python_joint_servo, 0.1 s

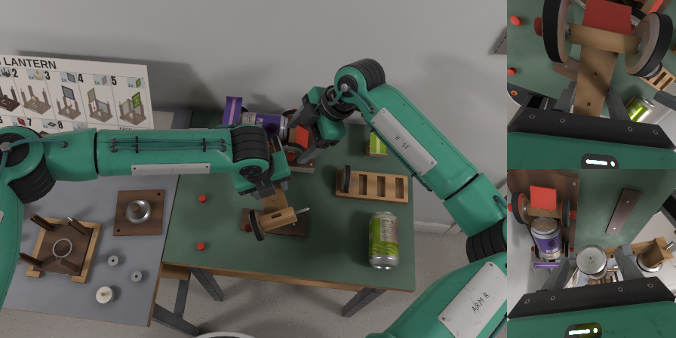R joints 57 56 -56 95 -80 84 116, 589 -284 204, -7 50 -86, -99 -13 0, 78. L joints 87 -6 -102 82 87 -67 -81, 503 -214 154, 3 -18 -98, 16 -97 18, 51. Torso joints 746. Camera 142 -183 1046, 42 0 -91, -9 -100 -4
right.servo_j([1.003, 0.969, -0.982, 1.656, -1.399, 1.462, 2.019])
right.gripper.move(0.078)
left.servo_j([1.517, -0.110, -1.785, 1.430, 1.518, -1.175, -1.418])
left.gripper.move(0.051)
torso.move(0.746)

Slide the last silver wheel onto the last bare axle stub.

right.servo_j([0.962, 1.057, -0.946, 1.652, -1.347, 1.433, 1.989])
left.servo_j([1.518, -0.110, -1.785, 1.431, 1.519, -1.177, -1.418])
left.gripper.move(0.041)
